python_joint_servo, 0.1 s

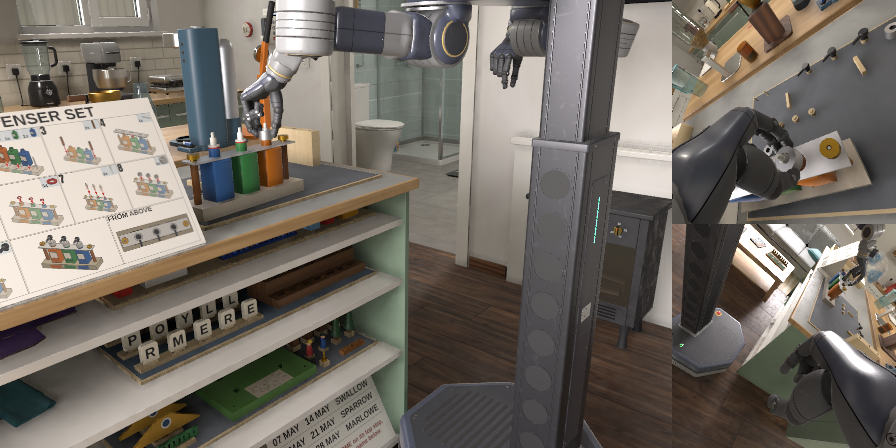R joints 101 88 -74 88 126 -113 -93, 269 -438 1094, 0 0 -100, -4 100 0, 18, tips 15 24 124, 15 70 126, 7 43 74, -10 40 66, -21 39 59. L joints 79 95 -89 116 64 -68 59, 457 332 1043, -1 1 -100, -96 -28 1, 24, tips 16 -27 124, 23 -67 125, 6 -66 125, -9 -40 60, -21 -40 54. Torso joints 613. Base. Camera -574 1143 1247, 67 -67 -32, -71 -70 -3
right.servo_j([1.765, 1.536, -1.289, 1.531, 2.200, -1.965, -1.624])
right.gripper.move(0.018)
right.move_thumb(0.015, 0.024, 0.124)
right.move_index(0.015, 0.070, 0.126)
right.move_middle(0.007, 0.043, 0.074)
right.move_ring(-0.010, 0.040, 0.066)
right.move_little(-0.021, 0.039, 0.059)
left.servo_j([1.386, 1.665, -1.556, 2.023, 1.118, -1.185, 1.026])
left.gripper.move(0.024)
left.move_thumb(0.016, -0.027, 0.124)
left.move_index(0.023, -0.067, 0.125)
left.move_middle(0.006, -0.066, 0.125)
left.move_ring(-0.009, -0.040, 0.060)
left.move_little(-0.021, -0.040, 0.054)
torso.move(0.613)
base.move(0.000, 0.000, 0.000)

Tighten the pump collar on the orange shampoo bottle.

right.servo_j([1.764, 1.537, -1.288, 1.530, 2.200, -1.965, -1.623])
right.move_index(0.015, 0.071, 0.126)
right.move_middle(0.007, 0.043, 0.075)
left.servo_j([1.480, 1.626, -1.540, 1.957, 1.347, -0.995, 0.481])
left.gripper.move(0.010)
left.move_thumb(0.015, -0.038, 0.122)
left.move_index(0.022, -0.060, 0.124)
left.move_middle(0.006, -0.061, 0.123)
left.move_ring(-0.010, -0.040, 0.058)
left.move_little(-0.021, -0.041, 0.052)
